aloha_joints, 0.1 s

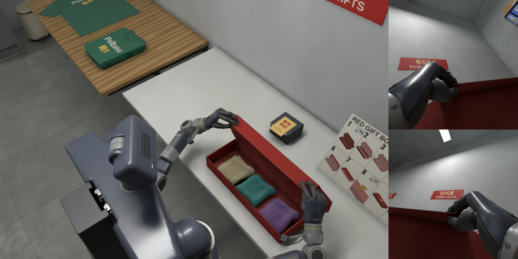R joints 32 25 -13 68 127 -72 -89, 575 -199 248, 57 82 -9, 17 -1 99, 0, tips 18 42 124, 27 53 126, 5 54 125, -10 43 56, -22 42 51. L joints 25 24 -1 70 122 -73 -87, 574 196 249, 58 -81 -9, -17 -1 -99, 0, tips 16 -42 123, 22 -53 126, 4 -53 125, -10 -43 56, -22 -42 51. Torso joints 582. Base. Camera -102 -600 1382, 34 58 -74, 81 -58 -7
[0.430, 0.412, -0.022, 1.214, 2.132, -1.275, -1.520, 0.00, 0.016, -0.042, 0.123, 0.022, -0.053, 0.126, 0.004, -0.053, 0.125, -0.010, -0.043, 0.056, -0.022, -0.042, 0.051, 0.565, 0.437, -0.218, 1.186, 2.225, -1.255, -1.553, 0.00, 0.018, 0.042, 0.124, 0.027, 0.053, 0.126, 0.005, 0.054, 0.125, -0.010, 0.043, 0.056, -0.022, 0.042, 0.051, 0.582, 0.000, 0.000, 0.000]

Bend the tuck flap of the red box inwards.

[0.425, 0.467, -0.040, 1.046, 2.248, -1.414, -1.744, 0.00, 0.016, -0.067, 0.111, 0.019, -0.034, 0.117, 0.005, -0.038, 0.116, -0.010, -0.044, 0.055, -0.021, -0.042, 0.051, 0.511, 0.493, -0.182, 1.010, 2.327, -1.414, -1.775, 0.00, 0.016, 0.067, 0.111, 0.019, 0.036, 0.118, 0.005, 0.040, 0.118, -0.010, 0.043, 0.055, -0.021, 0.042, 0.051, 0.582, 0.000, 0.000, 0.000]
